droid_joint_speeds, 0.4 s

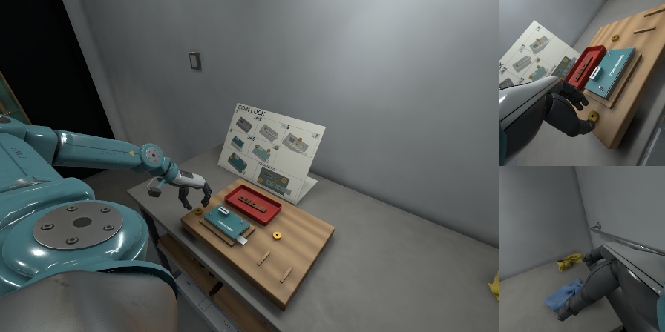R joints -3 26 29 140 61 -70 51, 425 -269 226, 36 77 -53, 92 -38 6, 96, tips 15 -12 123, 21 106 124, 4 106 125. L joints 78 116 -104 102 -54 26 130, 282 588 80, 0 0 -100, -99 13 0, 31, tips 15 -24 124, 24 -70 125, 6 -70 126. Torso joints 295. Base. Head 55 34. Camera 124 72 570, 48 68 -55, 82 -58 0

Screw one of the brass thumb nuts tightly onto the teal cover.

[0.00, 0.00, 0.00, 0.00, 0.00, 0.00, 0.00, 0.00, 0.000, 0.000, 0.000, 0.000, 0.000, 0.000, 0.000, 0.000, 0.000, 0.06, -0.03, -0.10, -0.03, 0.00, -0.04, -0.03, 0.68, 0.000, 0.000, 0.000, 0.000, 0.000, 0.000, 0.000, 0.000, 0.000, 0.001, 0.000, 0.000, 0.000, 0.00, 0.00]
